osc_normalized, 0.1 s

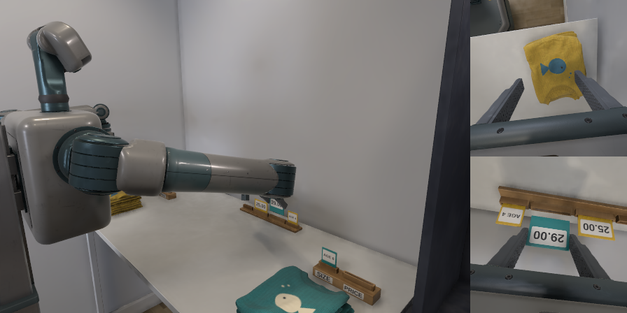R 822 -57 96, 71 0 -71, 0 100 0, 79. L 350 593 230, -1 0 -100, -1 100 0, 100. Base. Camera -114 -859 582, 64 73 -22, 75 -66 -2

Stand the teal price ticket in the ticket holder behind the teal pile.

[-0.042, -0.006, 0.043, 0.000, 0.000, 0.000, -0.18, 0.000, 0.000, 0.000, 0.000, 0.000, 0.000, -0.57, 0.000, 0.000, 0.000]
